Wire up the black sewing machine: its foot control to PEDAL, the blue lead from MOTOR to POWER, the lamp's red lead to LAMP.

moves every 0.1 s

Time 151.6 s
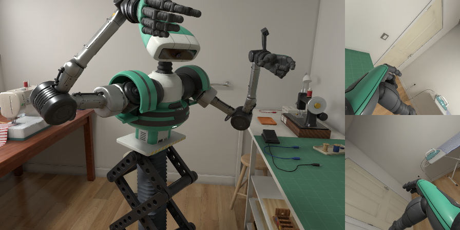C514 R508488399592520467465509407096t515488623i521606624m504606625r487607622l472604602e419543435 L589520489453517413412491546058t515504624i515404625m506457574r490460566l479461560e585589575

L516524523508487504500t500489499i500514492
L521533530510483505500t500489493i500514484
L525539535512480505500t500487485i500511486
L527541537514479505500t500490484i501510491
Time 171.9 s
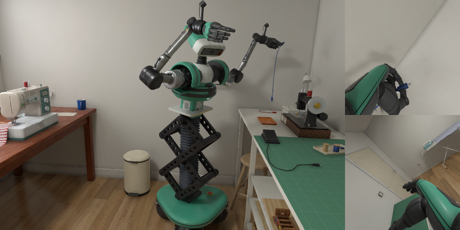C514 R561488558592520466464509407096t515488623i521606624m504606625r487607622l472604602e473543594 L709500787587534465463500407002t518466606i518443608m506455563r490457556l478458550e625560799

hold
hold
hold
hold
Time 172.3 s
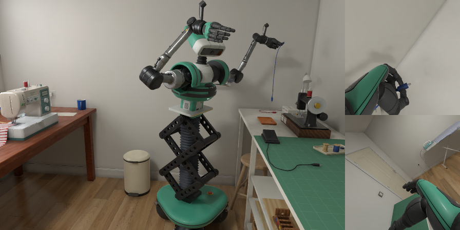C514 R561488558592520466464509407096t515488623i521606624m504606625r487607622l472604602e473543594 L709500787587534465463500407002t518466606i518443608m506455563r490457556l478458550e625560799

hold
hold
hold
L500501500
L501506500500500501500
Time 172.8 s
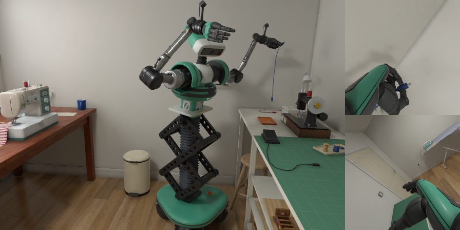C514 R561488558592520466464509407096t515488623i521606624m504606625r487607622l472604602e473543594 L710500787587534465463500407002t518466606i518443608m506455563r490457556l478458550e625560799

L503514500501500502500
L505527500502500504500
L507538501503500506500
L508544501503499507500
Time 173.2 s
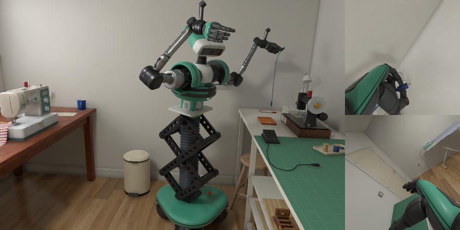C514 R561488558592520466464509407096t515488623i521606624m504606625r487607622l472604602e473543594 L711512788585541466463500407002t518466606i518443608m506455563r490457556l478458550e625567798

L507545501503499507500t499494497
L503545501503500507500e490527497
L498545502503500507500e487528497
L490544503e484534494
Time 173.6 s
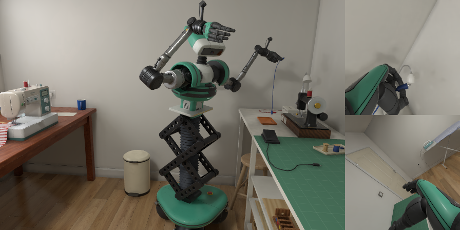C514 R561488558592520466464509407096t515488623i521606624m504606625r487607622l472604602e473543594 L712531788581549469464500407002t517466606i518443608m506455563r490457556l478458550e621578796

L483543503e480540490
L477541503e475542489
L473537504t501492496i502511494e471539488
L471536506t501490494i502512492e469537487
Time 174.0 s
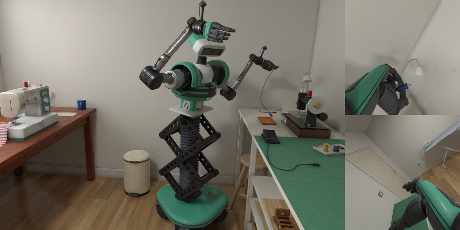C514 R561488558592520466464509407096t515488623i521606624m504606625r487607622l472604602e473543594 L702547790581550469464501407002t517466606i519443608m506455563r490457556l478458550e611594792

L470535506500500501500t502488493i503514491e466534486
L469537507501500504500t502486492i502515490e465529487
L468537507502500506500t503484491i498515490e463524488
L468538508503500508500t504483490i503517488e462521488
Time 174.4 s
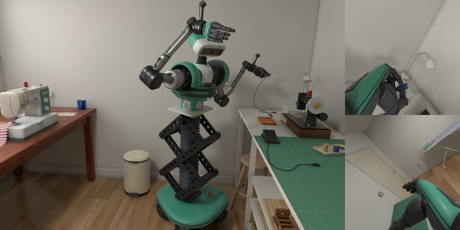C514 R561488558592520466464509407096t515488623i521606624m504606625r487607622l472604602e473543594 L689562793579554470464500407001t516465606i519443607m506455563r490457556l478458550e597607786

L468538510503500508500i504517488e461518488
L471538513503501508500e460515487
L476540516503501508500e461512488
L484541521503500509500t502485491i503516490
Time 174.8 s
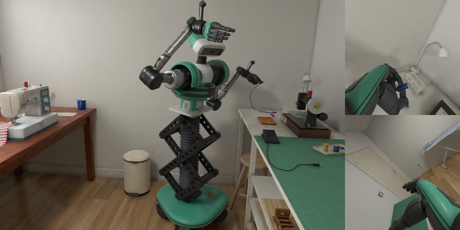C514 R561488558592520466464509407096t515488623i521606624m504606625r487607622l472604602e473543594 L678578798572564472464501407001t517465606i519443607m506455563r490457556l478458550e581613781

L493542525504500510500t502488493i503513492m500499499
L503541528504500510500t502486492i503515490
L512540528504499510500t503484491i504517489
L519540524503497509500t503483490i504517488
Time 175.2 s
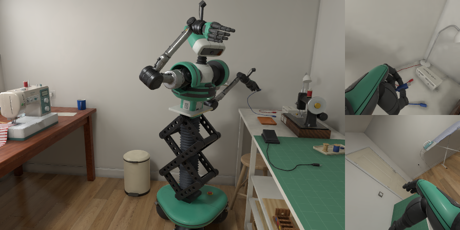C514 R561488558592520466464509407096t515488623i521606624m504606625r487607622l472604602e473543594 L679595809563574476464500407002t517465606i519443607m506454562r490457556l478458550e575613780

L525540518503495509500e510496507
L530539509503492508500e518497505
L534538504503490507500m500501501e525498502
L537537499502489507500e531500498
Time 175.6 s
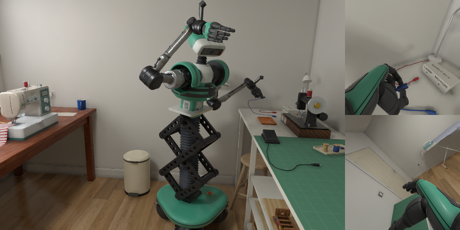C514 R561488558592520466464509407096t515488623i521606624m504606625r487607622l472604602e473543594 L691612814556582485474499403001t517465605i519443607m506455562r490457556l478458550e581612782

L538535497502488507500e535498496
L536534495502489507500e536497495
L534532494502490506500e535495494
L530530492502494506500
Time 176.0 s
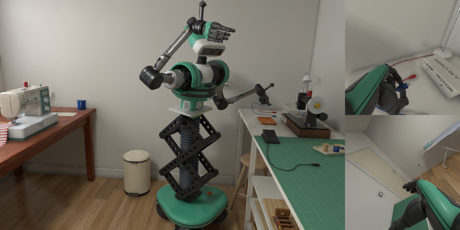C514 R561488558592520466464509407096t515488623i521606624m504606625r487607622l472604602e473543594 L704626812549587494488500401001t517465605i519443607m506455563r490457556l478458550e595611781

L527527492502497507500
L524527490501499507500
L523525490501500507500
L519521491501500506500
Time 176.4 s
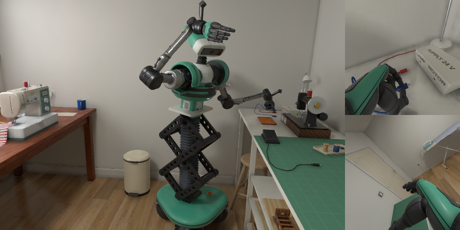C514 R561488558592520466464509407096t515488623i521606624m504606625r487607622l472604602e473543594 L714637809540592495489500401001t517465605i519443607m506455563r490457556l478458550e606609778

L513515494501500504500
L507508496
Lt502485491i503516490
L500499500500500500500t502490494i503512493m500499499r499499499l500499500
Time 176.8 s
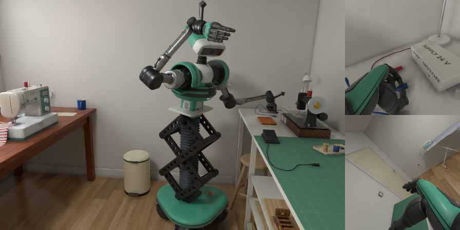C514 R561488558592520466464509407096t515488623i521606624m504606625r487607622l472604602e473543594 L716641807537593496489500401001t517465605i519443607m506455563r490457556l478458550e610607776

Lt501494497i501508496
hold
L500500500l501500500
hold
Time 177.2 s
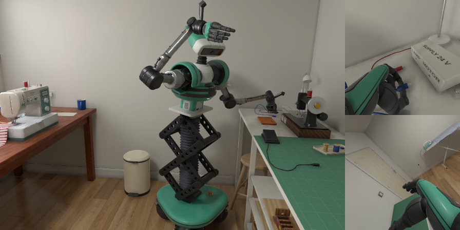C514 R561488558592520466464509407096t515488623i521606624m504606625r487607622l472604602e473543594 L716640807537593496489500401002t518466606i518443608m506454562r489456555l478457550e610607776

hold
hold
hold
hold
hold
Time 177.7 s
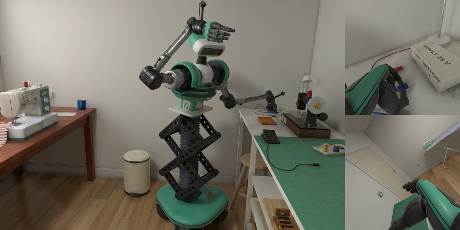C514 R561488558592520466464509407096t515488623i521606624m504606625r487607622l472604602e473543594 L716641807537593496489500401002t518466606i518443608m506454562r489456555l478458550e610607776

hold
L500501501
L500502502
L500504503
L500504503
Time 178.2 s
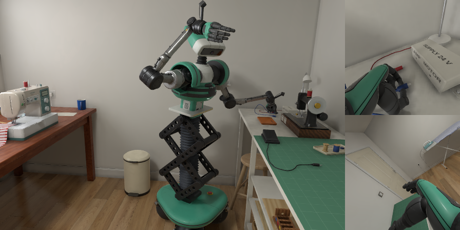C514 R561488558592520466464509407096t515488623i521606624m504606625r487607622l472604602e473543594 L716642808537593496489500401002t518466606i518443608m506454562r489456555l478458550e610607776

L500505502
L500505502
L500506501
L501505500
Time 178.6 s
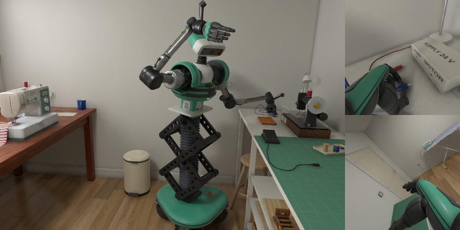C514 R561488558592520466464509407096t515488623i521606624m504606625r487607622l472604602e473543594 L716644809537593496489500401002t518466606i518443608m506454562r489456555l478458550e610607776

L500505500
L500505500
L500506500
L500500500t501492496i502509495m500501501r500500501l500501501
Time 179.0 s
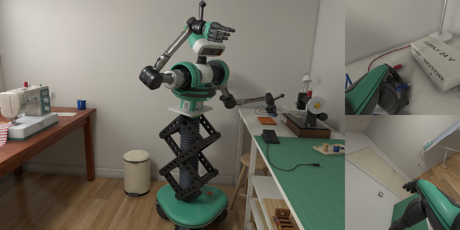C514 R561488557592520466464509407096t515488623i521606624m504606625r487607622l472604602e473543594 L716645809538593496489500401002t518466605i518443607m506454562r489456555l478458550e610607776

Lt500491495i502511494
hold
Lt501491495
hold
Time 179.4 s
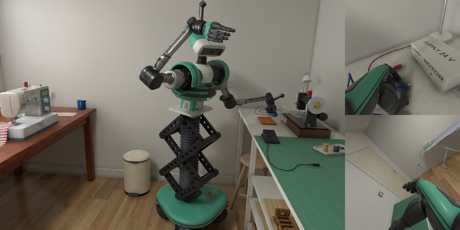C514 R561488558592520466464509407096t515488623i521606624m504606625r487607622l472604602e473543594 L716645809537593496489500401002t518466606i518443607m506455563r490456556l478458551e610607776

hold
L499500501t501492496i502510495
Lt500496498i501505498
L499500500t500501500i500501500
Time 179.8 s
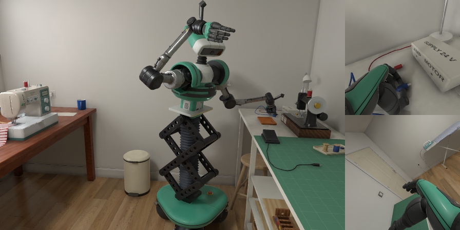C514 R561488558592520466464509407096t515488623i521606624m504606625r487607622l472604602e473543594 L716645809537593496489500401002t518466606i518443608m506455563r490456556l478458551e610607776

Li500499500
Lt500502500i500499499
Lt500502500i500498499
Lt500504500i500497500
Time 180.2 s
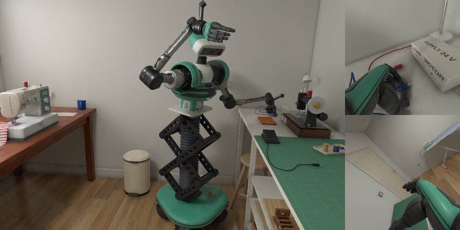C514 R561488558592520466464509407096t515488623i521606624m504606625r487607622l472604602e473543594 L716645809537593496489500401006t518469606i518440607m506455563r490456556l478458551e610608776

L500499500t499510501i499489500m500501505r500502503l501502502
L500495500t499508500m500502507r500501503l501503503
L499488500t499504500m500501507r500501505l500500504
L496476501m500500506r500501503l501500503
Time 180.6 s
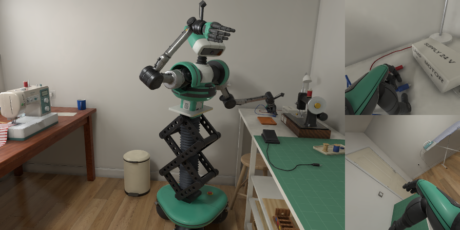C514 R561488558592520466464509407096t515488623i521606624m504606625r487607622l472604602e473543594 L716642809537593496489500401018t517477606i517430608m506457570r490458560l478460555e610607776

L491466501r501503504
L483457502m500499503r500502504l500500502
L477454502r500501503l500500502
L474459501m500500501r500500502e487500510
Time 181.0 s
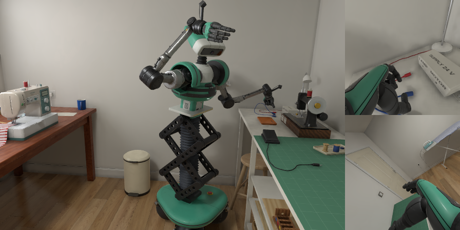C514 R561488558592520466464509407096t515488623i521606624m504606625r487607622l472604602e473543594 L709625809538593496489500401019t517476606i517430608m506456574r490460565l478460557e607608779

L475469499r500499502l501500502
L484483498
hold
Ll500501501
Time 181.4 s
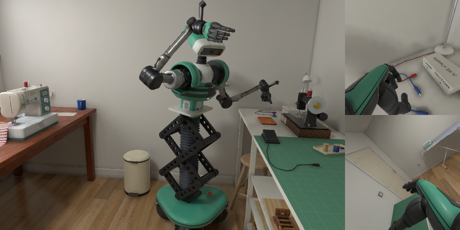C514 R561488558592520466464509407096t515488623i521606624m504606625r487607622l472604602e473543594 L703619809537593496489500401018t517476606i517430608m506456574r490460566l479460559e603608781

hold
hold
B501498500
B503494500
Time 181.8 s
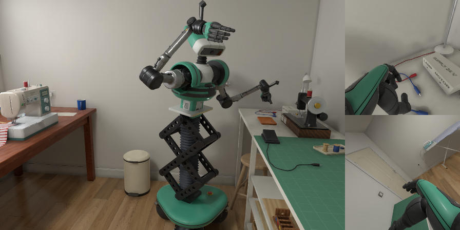C514 R561488558592520466464509407096t515488623i521606624m504606625r487607622l472604602e473543593 L703619809537593496489500401018t517476606i517430608m506456574r490460566l478461560e604608780

B506487500
B509479500
B513471500
B516464500
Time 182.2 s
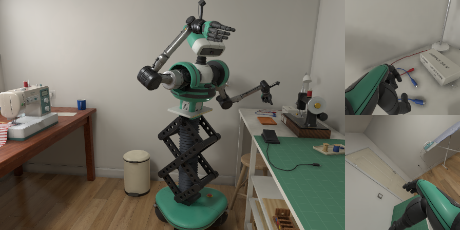C514 R559488548592520466464509407096t515488623i521606624m504606625r487607622l472604602e471543585 L701619799537593496489500401018t517476606i517430608m506456574r490460566l478461560e602608772

L499498498 B519458500
B522452500
B525446500
B527441501
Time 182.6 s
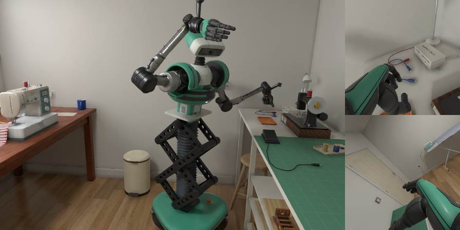C514 R555488527592520466464509407096t515488623i521606624m504606625r487607622l472604602e467543565 L697619778537593496489500401018t517476606i517430608m506456574r490460566l478461560e598608752

B528437501
B529434500
B530432500
B532431500
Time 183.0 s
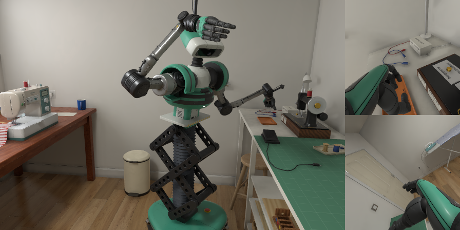C514 R549488498592520466464509407096t515488623i521606624m504606625r487607622l472604602e461543537 L690619749537593496489500401018t517476606i517430608m506456574r490460566l478461560e592608724

B532430501
B532429500
B531430500
B531432500
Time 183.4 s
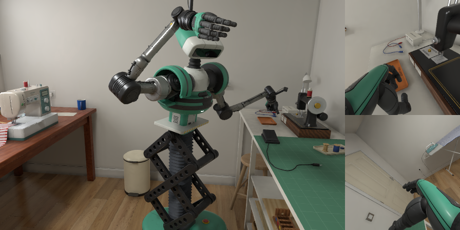C514 R542488467592520466464509407096t515488623i521606624m504606625r487607622l472604602e455543507 L684619718537593496489500401018t517476606i517430608m506456574r490460566l478461560e585608694

B529435501
B528438501
B526443500
B524448500
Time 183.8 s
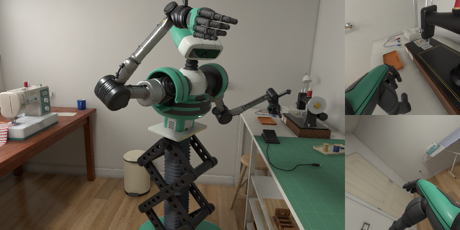C514 R537488441592520467464510407096t515488623i521606624m504606625r487607622l472604602e449543479 L678619692537593496489500401018t517476606i517430608m506456574r490460566l478461560e579608667

B521453500
B518459500
B515466500
B512473500
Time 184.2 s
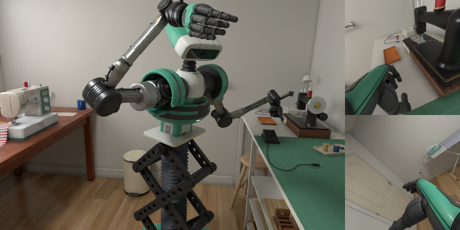C514 R534488424592520467464510407096t515488623i521606624m504606625r487607622l472604602e445543461 L675619676537593496489500401018t517476606i517430608m506456574r490460566l478461560e576608649

B509481500
B506488500
hold
hold
